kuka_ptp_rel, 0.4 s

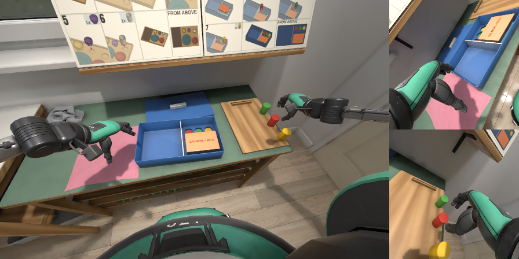R joints -8 99 -21 110 14 -26 93, 481 -462 121, 24 -5 -97, 95 -21 25, 52, tips 15 13 125, 23 81 126, 6 80 125, -10 40 66, -21 39 60. L joints 28 81 -43 136 52 -49 30, 383 202 144, 0 0 -100, -87 50 0, 96, tips 15 12 123, 21 -106 124, 4 -106 125, -13 -107 122, -28 -104 102. Torso joints 282. Base. Head -8 49. Camera 113 -11 568, 58 -9 -81, -14 -99 1

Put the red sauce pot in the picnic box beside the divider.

R: PTP_REL {A1 -3.37, A2 -10.76, A3 8.06, A4 -3.29, A5 5.74, A6 -2.26, A7 -15.75}
R: GRIP(52.3)
L: PTP_REL {A1 0.08, A2 -0.14, A3 0.02, A4 0.11, A5 -0.11, A6 -0.27, A7 0.10}
